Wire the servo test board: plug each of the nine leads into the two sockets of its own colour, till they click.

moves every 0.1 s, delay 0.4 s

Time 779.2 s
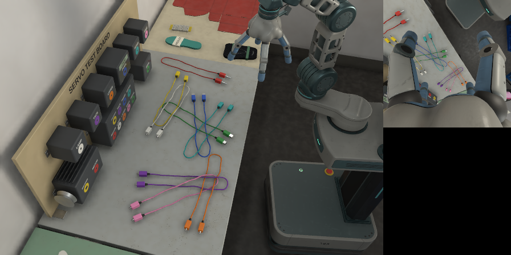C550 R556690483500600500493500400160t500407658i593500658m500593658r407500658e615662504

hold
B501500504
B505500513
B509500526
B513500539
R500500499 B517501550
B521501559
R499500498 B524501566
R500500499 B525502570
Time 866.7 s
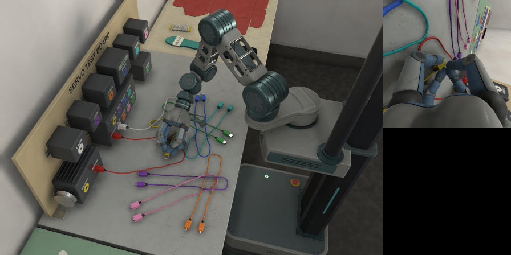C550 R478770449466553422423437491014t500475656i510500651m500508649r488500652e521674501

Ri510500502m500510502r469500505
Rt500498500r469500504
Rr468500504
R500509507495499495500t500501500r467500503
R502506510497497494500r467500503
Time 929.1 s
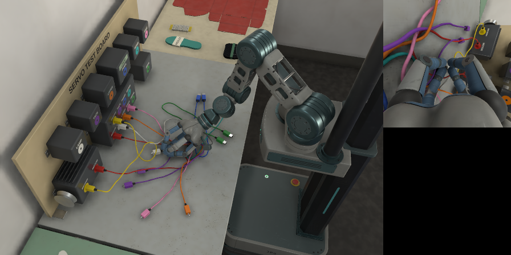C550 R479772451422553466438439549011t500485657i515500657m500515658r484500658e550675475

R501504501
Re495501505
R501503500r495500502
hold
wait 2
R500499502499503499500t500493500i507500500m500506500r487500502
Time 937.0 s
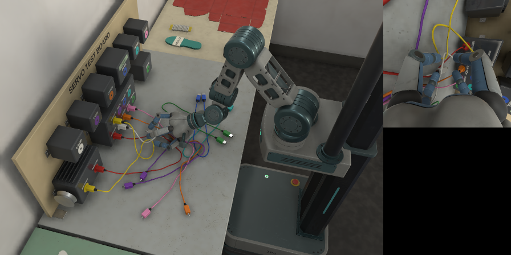C550 R467767465416553509470440574044t500469658i532500658m500531658r460500659e538664461

Rr502500499
hold
hold
hold
R499500502500503500500
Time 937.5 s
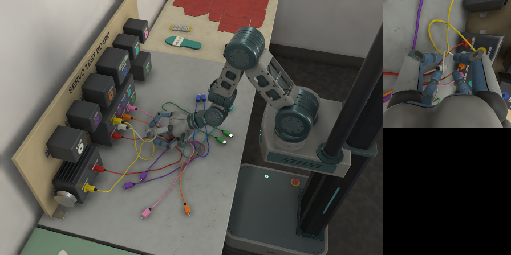C550 R467767466416553512473440575043t500469658i532500658m500531658r468500658e538663459

R499500504500505500500
R499500504500505500500e501499486
R499500504500505500500
R499499504501506500500
R499498505501506499500
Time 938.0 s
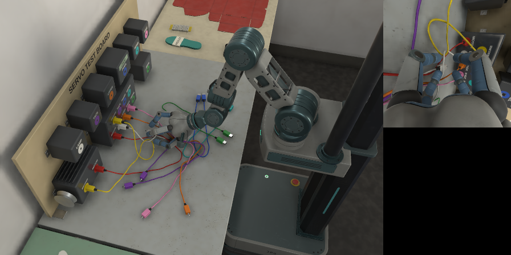C550 R467767467416553515475440576043t500469658i532500658m500531658r469500658e537663457

R499499505500506499500
R499499505500506500500
R499500504500506500500
R498500504501506500500
R496502504501505500500
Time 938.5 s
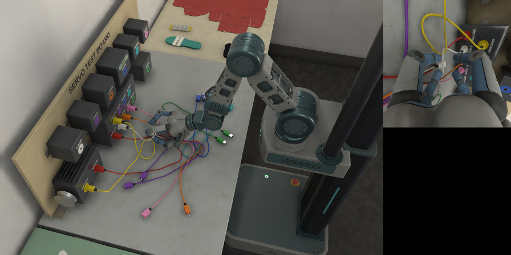C550 R466766470419553523483440578043t500469658i532500658m500531658r469500658e538662450

R495503504500505500500
R495505504500505500500
R495506504500504500500
R496508503
R497509502
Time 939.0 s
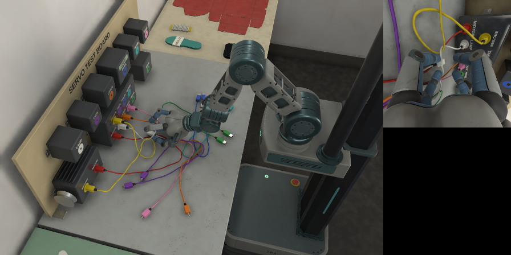C550 R465767472421553530490440579043t500469658i532500658m500531658r469500658e538664445

R499506501
hold
hold
R499501500506501501500t500501500i499500500m500499500
R498501499512501502500t500505500i494500500m500495500r505500500
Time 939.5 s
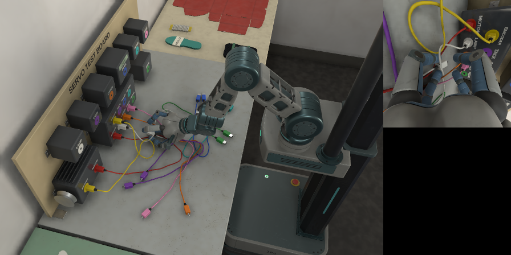C550 R463771473422553533493440580043t500469658i532500658m500531658r469500658e535668443

R500502497t500514494i478500491m500478491r522500491
R501504499504500501500t500527485i459500475m500459475r541500475
Rt500531481i456500467m500456467r545500467
R501502500t500522488i477500484m500477484r533500478
Rt500516493i487500493m500487493r525500486
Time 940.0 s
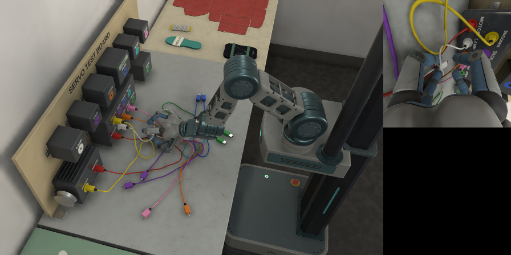C550 R463771473422548539495432573031t500475656i525500656m500525656r475500656e534673437

Rt500516492m500487492r525500485
Rt500527483i473500478m500473478r539500469
Rt500530480i469500473m500469473r543500464
hold
R501501501500500499500i470500474m500470474r542500465
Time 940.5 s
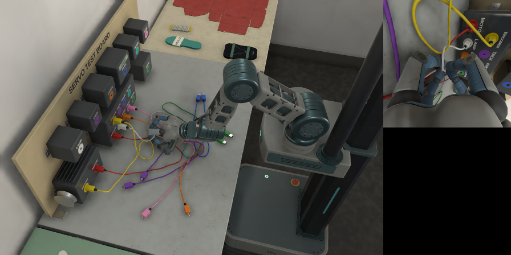C550 R463771473421548539495432573011t500479654i509500649m500509649r481500654e534674437

R503500499500500497500t500529481r542500466
R506499497499500496500
R507498496498500495500t500527483i473500478m500473478r539500470
R507497497498500495500t500523487i479500484m500478484r533500476
R506497496498500495500t500518491i486500490m500485490r527500483
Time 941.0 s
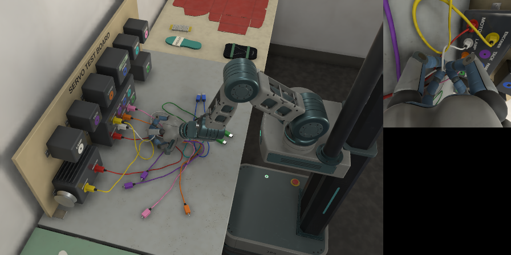C550 R463772473422549539494432573009t500480654i508500649m500508649r482500654e534674437

R507497495498500495500t500512495i493500496m500492496r519500490
R507497494497499494500t500512495i494500497m500493497r518500491
R507496494496498494500
R507496493495498494500
R507496491494498494500t500512495i493500496m500493496r518500491
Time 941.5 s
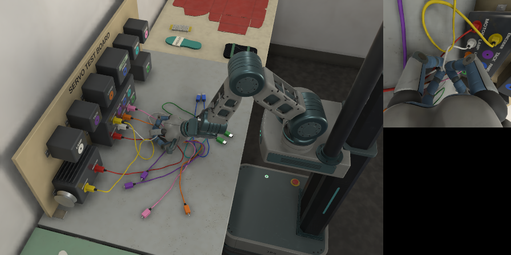C550 R467770470427558537488436576011t500479655i509500650m500509650r481500655e538667437

R507496490494497494500t500511496i494500497m500494497r517500492
R508496490495497494500t500512495i493500496m500493496r518500491
R508495491495497494500t500510496i495500498m500495498r516500493
R508496490495497494500i496500498m500496498r515500493
R507497491495498494500t500509497i497500499m500497499r513500494
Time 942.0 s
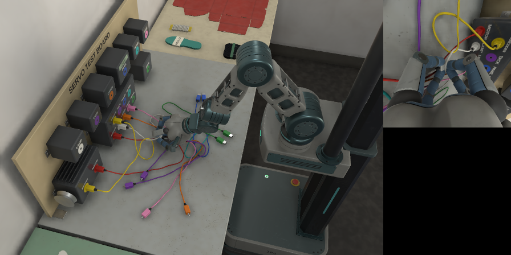C550 R471769466432567530480444580012t500479655i510500651m500510651r480500655e542660439

R507497492496498495500t500511496i494500497m500495498r516500493
R506498493497498496500t500512495i490500495m500494497r517500492
Rt500513494i489500493m500494497r518500491
Rt500512495i489500494m500496498r517500492
Rt500511495i492500495m500498499r515500493
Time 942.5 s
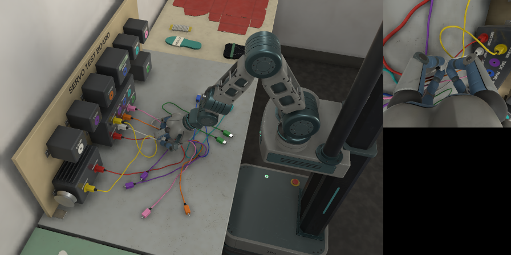C550 R474767462439576521471454584011t500479657i514500654m500509651r480500656e548654441

R504501498500500500500t500508497i495500497m500502501r512500495
R501504499500500502500t500507497i497500498m500504502r510500496
R498506500501500503500t500506498i499500499m500505503r508500497
R497506500501500503500t500505498i501500500m500506503r507500497
R498505500501500504500t500504499m500505503r506500498
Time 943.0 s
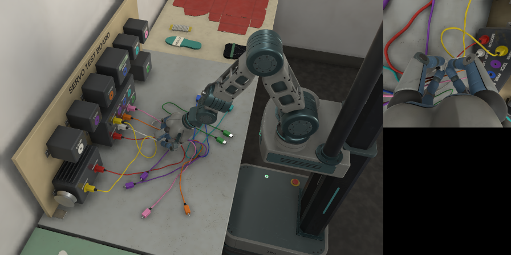C550 R474767461440577520470455584009t500479657i513500654m500508651r480500656e549654442

R499505500501500504500i502500501m500504502r505500498
R501505500502499504500t500503499i502500501m500503501r504500498
R501505500502499504500m500503501r504500498
R500505500501500504500t500503499i502500501r504500499
R500503500t500500499i504500501m500505501r501500499
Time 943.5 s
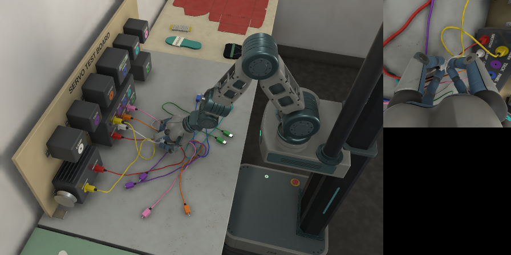C550 R473770461435573521473452583017t500478657i516500655m500515655r479500657e545657441

Rt500494500i510500502m500510502r495500500
Rt500491500i513500501m500513502r491500500
Rt500492500m500511501r491500500
Rr492500500
Rr494500500
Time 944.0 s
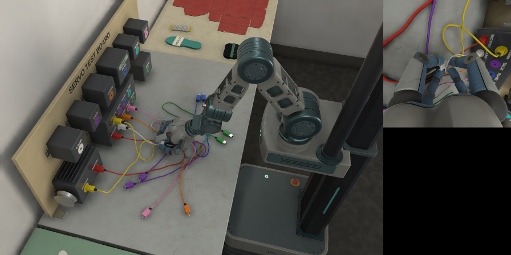C550 R473771461432570522475449582023t500477657i519500656m500519656r477500658e543659441

Rr495500500
R501500500501500501500
R502500500502500506500r496500501
R503500500503500510500
R503500499
